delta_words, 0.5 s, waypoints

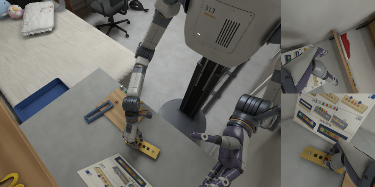R -31 820 210, 36 91 -19, -48 0 -88, 9, tips 15 30 124, 15 64 126, 7 45 64, -10 42 57, -22 41 51. L 127 385 55, -97 -14 -18, -14 -26 95, 96, tips 15 12 123, 21 -106 124, 4 -106 125, -13 -107 122, -28 -104 102. Base. Camera 1642, -3 85 53, 100 3 0

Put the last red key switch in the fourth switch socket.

R left 29 up 39 away 49 cw 3 open 1t500499500i500500500m499498508r500499507l501498507 L right 0 B500500500
